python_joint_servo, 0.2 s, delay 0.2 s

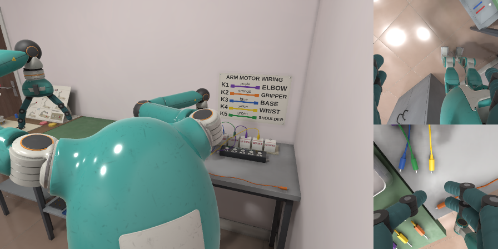R joints 108 -6 103 116 -89 -94 77, 390 -412 954, 1 -2 -100, -96 -26 0, 23, tips 0 -21 145, 12 19 147, -12 19 147. L joints 115 82 -61 112 -58 109 -27, 366 244 1179, 0 0 -100, 0 -100 0, 126, tips 0 75 145, 12 -74 147, -12 -74 147. Torso joints 461. Base. Camera -541 104 1453, 85 -39 -36, -42 -91 -1
right.servo_j([1.891, -0.105, 1.793, 2.019, -1.547, -1.636, 1.338])
right.gripper.move(0.023)
right.move_thumb(0.000, -0.021, 0.145)
right.move_index(0.012, 0.019, 0.147)
right.move_middle(-0.012, 0.019, 0.147)
left.servo_j([2.004, 1.439, -1.062, 1.961, -1.019, 1.901, -0.463])
left.gripper.move(0.126)
left.move_thumb(0.000, 0.075, 0.145)
left.move_index(0.012, -0.074, 0.147)
left.move_middle(-0.012, -0.074, 0.147)
torso.move(0.461)
base.move(0.000, 0.000, 0.000)

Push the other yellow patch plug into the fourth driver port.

right.servo_j([1.872, -0.099, 1.819, 1.997, -1.533, -1.647, 1.366])
right.move_thumb(0.000, -0.021, 0.146)
base.move(0.000, 0.000, -0.001)
